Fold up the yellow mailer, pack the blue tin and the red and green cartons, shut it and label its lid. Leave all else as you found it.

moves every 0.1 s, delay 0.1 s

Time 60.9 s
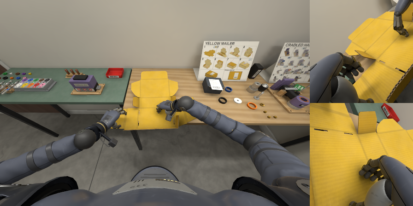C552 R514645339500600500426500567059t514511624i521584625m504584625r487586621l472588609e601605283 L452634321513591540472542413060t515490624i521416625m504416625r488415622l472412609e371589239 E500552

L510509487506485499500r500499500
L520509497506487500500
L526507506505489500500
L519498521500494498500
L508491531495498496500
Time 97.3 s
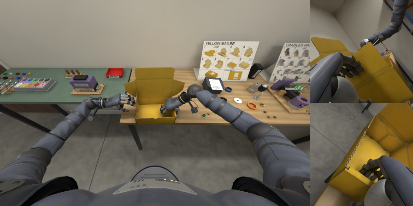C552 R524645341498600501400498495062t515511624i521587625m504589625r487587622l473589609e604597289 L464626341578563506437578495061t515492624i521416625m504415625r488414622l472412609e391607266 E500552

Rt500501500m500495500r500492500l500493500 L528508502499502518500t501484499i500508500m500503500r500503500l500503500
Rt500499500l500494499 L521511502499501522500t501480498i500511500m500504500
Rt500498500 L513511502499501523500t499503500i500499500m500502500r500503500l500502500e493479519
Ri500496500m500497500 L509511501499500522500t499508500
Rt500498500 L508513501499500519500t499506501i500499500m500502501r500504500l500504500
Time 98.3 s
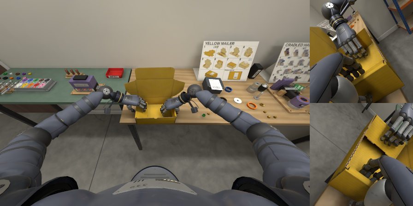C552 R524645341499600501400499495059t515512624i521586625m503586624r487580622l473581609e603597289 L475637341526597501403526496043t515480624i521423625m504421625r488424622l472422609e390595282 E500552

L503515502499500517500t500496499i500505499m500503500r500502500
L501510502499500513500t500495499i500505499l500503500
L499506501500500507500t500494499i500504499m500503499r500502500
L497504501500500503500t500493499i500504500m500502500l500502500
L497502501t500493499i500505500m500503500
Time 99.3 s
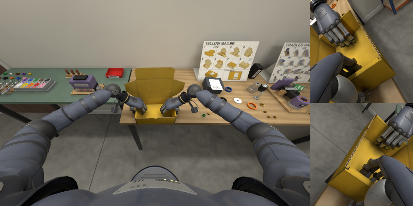C552 R524645341499600501400499495060t515512624i521586625m503586624r487580622l473581609e603597289 L473642341500600500400500496026t515470623i521429625m504428625r488429621l473430609e393592288 E500552

L497501501t501489497i499513497m500505499r500503499
Lt501488497i500513497m500506499r500504499l500502500
L497501501t501487496i500515496m500507498l500502500
Lt501486495
Lt501485495i499516496m500507498
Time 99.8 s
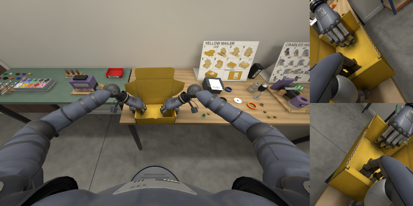C552 R524645341498600501400499495060t515512624i521587625m504586624r487580622l473581609e603597289 L473642341501600500400501496023t515468623i521430625m504430625r488431621l472433609e392592287 E500552

Lt501484495i499516496
Lt502483495i499517496m500507498r500504499
Lt502482494i500517495m500507498l500501500
Lt502481493i500517495m501508498r500503499l500502500
Lt502480493i500517495r500503500
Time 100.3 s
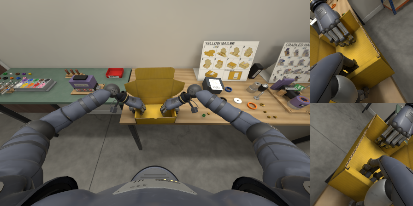C552 R524645341499600501400499495060t515512624i521586625m504586624r487580622l473581609e603597289 L472642341501600500400501496017t515465623i521434625m504433624r488433621l472434609e392592287 E500552

L500500501t502480492i499517495m500507498r500501500l500502500
Lt502479491m500506498r500501500l500502500
Lt502478490i499516494m500506498r500502500l500503500
L502499501500500500500t503478490i499515494
Lt503478490m500504499l500502500
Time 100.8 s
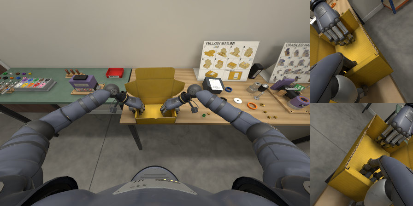C552 R525645341499600501400499495059t515511624i521586625m504586624r487580622l473581609e603597288 L472643341500600500400500495005t515460622i521441624m504440623r488436621l472437609e393592287 E500552

Li500514494r500502500
L502499502500500495500t503477490i500515494m500504499r500502500l500501500
L502499502500500489500m500505499l500501500
L502499501501500485500r500502500
L502499501501500484500t503476489r500502500l501503499
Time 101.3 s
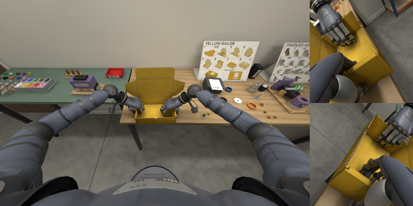C552 R525645341499600501400499495059t515511624i521586625m504586624r487580622l473581609e603597288 L472643341507600500400507495004t515460622i521442624m504441623r488439621l472439609e391593285 E500552

L502499502501500484500
L502499502501500485500r500502499
L502499502500500489500i500514495r500502499l501503499
L503499502500499493500i500512495m500502498l501502500
Lm500502499r500501500l500502500
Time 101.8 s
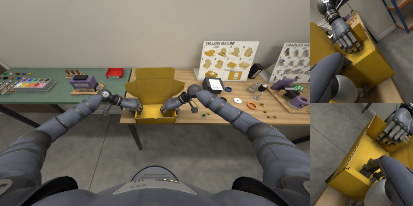C552 R524645341499600501400499495060t515511624i521586625m504586624r487580622l473581609e603597289 L472642341529596501404529497004t515462623i521444624m504442624r488441620l472438609e390597279 E500552

L503500502m500501499
hold
Lr500501500
Lr500502500
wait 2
L504502502499498501500r500503499
L505504502499498508500e500492509
L505509501499499507500
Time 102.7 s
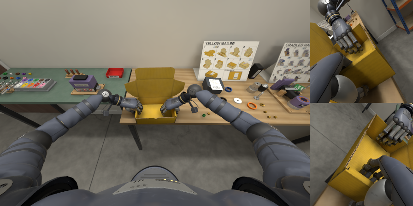C552 R525645341499600501400499495060t515511624i521586625m503586624r487580622l473581609e603597289 L472642341528596501404528497005t515462623i522444624m504442623r487442621l472438609e390597280 E500552

L504516501l499502500
L504521501499499499500t503473487m500504499l500502500
L504526501
L504527501r501503499
L503523500498499499500
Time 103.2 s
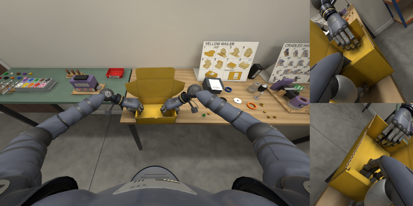C552 R525645342499600501400499495059t515511624i520586625m503585624r487580622l473581609e603597290 L472644342522598503402522497004t516461622i522443624m504442623r487442621l472439609e391596283 E500552

L503522500497499499500
hold
E499500
E488496
E462487
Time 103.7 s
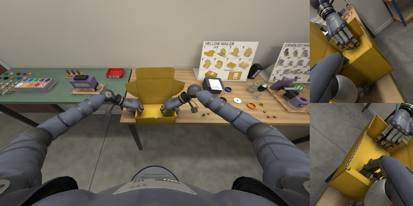C552 R525645342499600501400499495060t515511624i520586625m503585624r487580622l473581609e603597290 L472645342521598504402521497004t516461622i522443624m504442623r488442621l471439609e391596282 E500552

E429475
E399464
E383459
E386460
E407467
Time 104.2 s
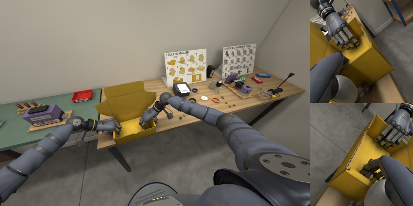C544 R483647342499600501408499460060t515511624i520586625m503585624r487579622l473581609e576600321 L434647323518598511410521463004t516461622i522443624m504442623r488442621l471439609e380599238 E479545

E441479
hold
hold
hold
hold
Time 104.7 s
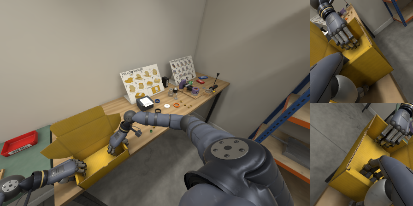C538 R448650329499600500427499432060t515511624i520586625m503586624r487580622l473581609e542602340 L407650295514598517427521435004t516461622i522443624m504442623r488442621l471439609e384601197 E460538

hold
hold
R500498506501500497500 L504509504493499502500
R499488508m501500501 L504499504488499507500
R497487508t500499500m501500501r500501500l499501501 L504497505491499505500
R500494504500500500500t500501500i500497500m500496500r500502500l499502500 Lt503475488i498515494m501505498l501502500
